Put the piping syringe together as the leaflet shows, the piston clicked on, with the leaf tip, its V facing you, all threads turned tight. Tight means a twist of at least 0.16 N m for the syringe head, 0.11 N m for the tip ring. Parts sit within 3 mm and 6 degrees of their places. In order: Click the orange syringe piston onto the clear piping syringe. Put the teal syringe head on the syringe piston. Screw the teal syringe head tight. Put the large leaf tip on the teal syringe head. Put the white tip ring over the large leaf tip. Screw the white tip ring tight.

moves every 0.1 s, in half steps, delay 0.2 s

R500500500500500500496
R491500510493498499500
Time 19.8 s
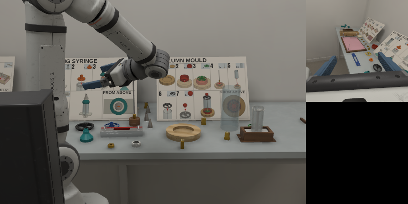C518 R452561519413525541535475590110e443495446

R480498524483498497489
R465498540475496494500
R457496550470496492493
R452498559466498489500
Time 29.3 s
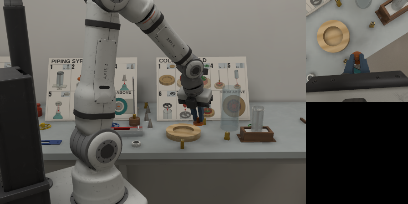C518 R541607537519592534587500451013e472496472

hold
R514486502 B500500500
R531470506
R551454512500498500500
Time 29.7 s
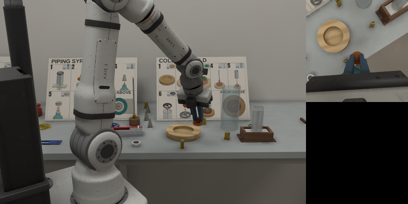C518 R541606537519592534587500451013e472496472

R562444516500496500500
R574438518
R581442519500498500500
R588450520499498498500
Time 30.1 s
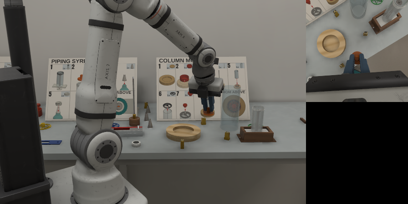C518 R553596540518592535588500452013e475497474

R590462521499496498500
R598480522
R598496522500498500500
R595508521500498500500
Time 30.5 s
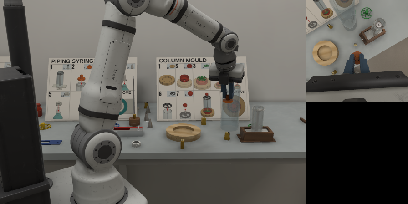C518 R571587544518592534589500454013e484499478

R586512521502498499500
R568512515502498499500
R546508510
R522504505
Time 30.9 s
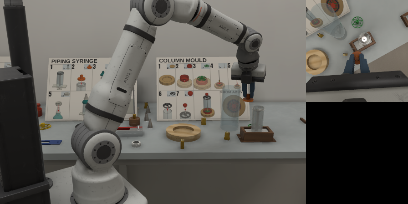C518 R590588547517592535590501456013e500506485

R507500501
hold
hold
hold
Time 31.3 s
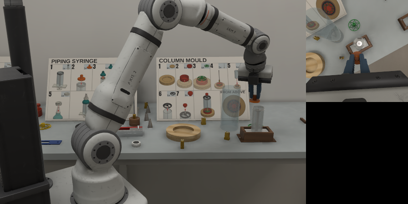C518 R594589548517592535590500456013e505509487

hold
R511508515
R522516530
R530524542
R530524542
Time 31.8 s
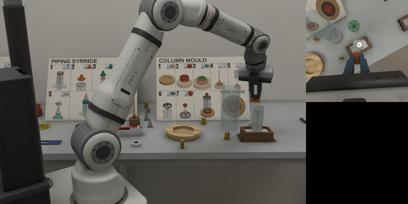C518 R596590550517592535590500456013e506510488

R523526531
R514530518
R505526506
R500518500
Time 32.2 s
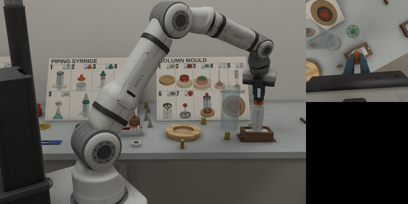C518 R601595557517592535590500456013e513515493

R500516500
R500514500
R500510500
hold
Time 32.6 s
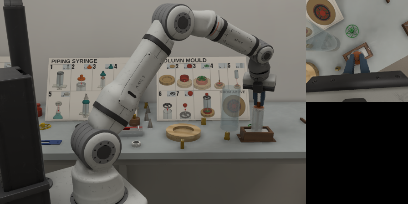C518 R602600558517592535590500456013e515517494

hold
hold
R500500500500500500511
hold
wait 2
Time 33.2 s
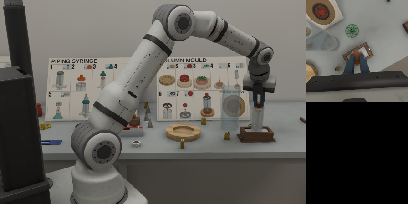C518 R602600558517592535590500456013e515517495

R497496499493498503500
R497490499480498509500
R497486499471500513500
R499484498467500515500
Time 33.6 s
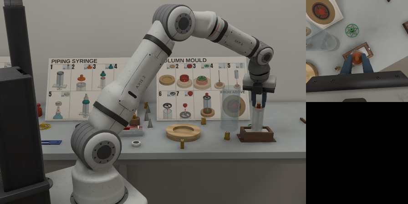C518 R602600558516593534590500457024e515518495

R499488498465500516476
R499494498465500516500
R500500500473500512500
hold
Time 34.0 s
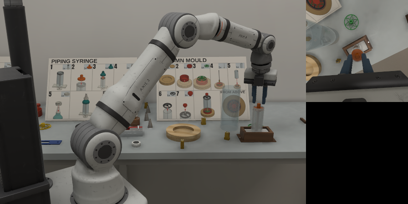C518 R601597557506599512590500457024e520525502

R499506498496500502500
R497512499
R498520501
R500528500
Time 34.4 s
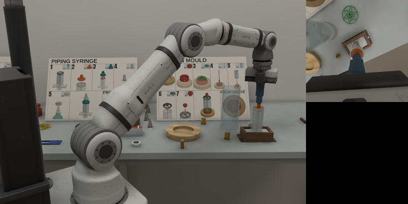C518 R601597557500600500590500457000e524531506

R501532502
hold
hold
R501522502
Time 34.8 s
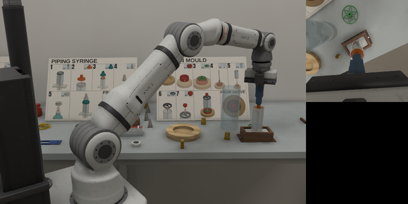C518 R601598557501600501590499457000e524531506

R501512502
R501504502
R500496500500500500524
hold
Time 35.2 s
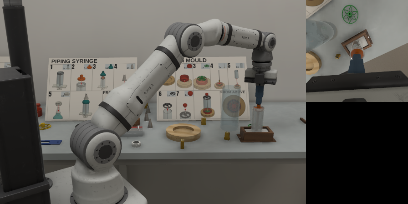C518 R601598557500600500590500457000e524531507

R500496500
hold
hold
hold
